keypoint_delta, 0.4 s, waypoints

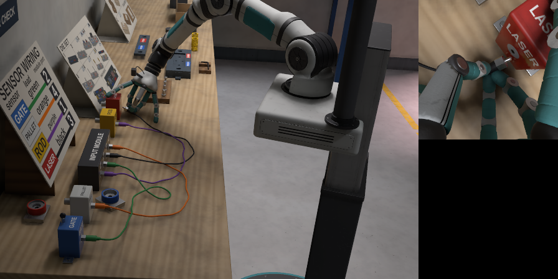R -226 868 1892, -41 80 -45, -13 43 89, 7, tips 0 -9 143, 99 -34 140, 6 11 146, -6 11 146, -95 -34 142. Base. Camera 902, 3 46 89, 100 -7 0

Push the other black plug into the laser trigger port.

R493508493499498498497502506t500518487i494504504m487478481r514478481l505505503 B500500500
